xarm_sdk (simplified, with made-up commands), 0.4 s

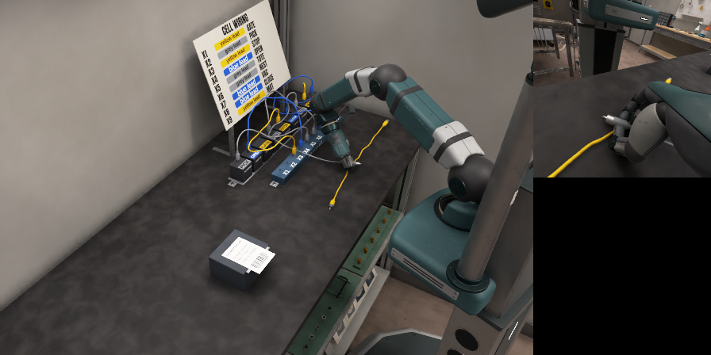R 502 -118 -1, -32 -34 -88, -74 68 0, 2, tips 18 32 106, 19 54 108, 7 44 71. Base. Camera -303 957 1027, 59 -51 -63, -66 -76 0
arm.set_servo_cartesian([502.1, -118.4, -1.0, 179.7, -28.0, -132.5])
arm.set_gripper_position(15)
arm.move_thumb(18.0, 32.1, 106.3)
arm.move_index(18.9, 53.9, 108.1)
arm.move_middle(6.7, 43.6, 70.8)
base.move(0.0, 0.0, 0.0)

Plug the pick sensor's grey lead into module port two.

arm.set_servo_cartesian([501.7, -119.1, 34.4, 179.8, -28.2, -132.3])
arm.set_gripper_position(0)
arm.move_thumb(19.9, 48.4, 97.3)
arm.move_index(23.3, 35.6, 95.9)
arm.move_middle(6.7, 43.6, 67.0)
base.move(0.1, 0.0, 0.0)
